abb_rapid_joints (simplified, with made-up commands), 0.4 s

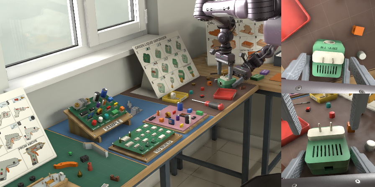R joints 62 46 -121 85 13 25 -125, 455 -67 758, 21 87 -45, 97 -23 0, 84. L joints 84 1 -111 75 -68 0 62, 461 -40 810, 0 0 -100, 97 -23 0, 84. Torso joints 739. Base. Camera -827 1508 1478, 75 -56 -36, -62 -78 -6
T_ROB_R: MoveAbsJ [61.5,46.0,-120.7,85.2,12.6,25.0,-124.9], v10, fine, tool0;
T_ROB_R: g_MoveTo 84.4;
T_ROB_L: MoveAbsJ [84.4,0.9,-111.3,74.8,-67.8,-0.2,61.8], v10, fine, tool0;
T_ROB_L: g_MoveTo 83.5;
Set_torso [739.2];
Set_base [0.0,0.0,0.0];

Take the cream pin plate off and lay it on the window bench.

T_ROB_R: MoveAbsJ [61.5,46.1,-120.7,85.2,12.6,25.2,-124.8], v10, fine, tool0;
T_ROB_R: g_MoveTo 44.4;
T_ROB_L: MoveAbsJ [84.4,0.9,-111.3,74.7,-67.8,-0.2,61.8], v10, fine, tool0;
Set_base [-0.1,0.1,0.0];
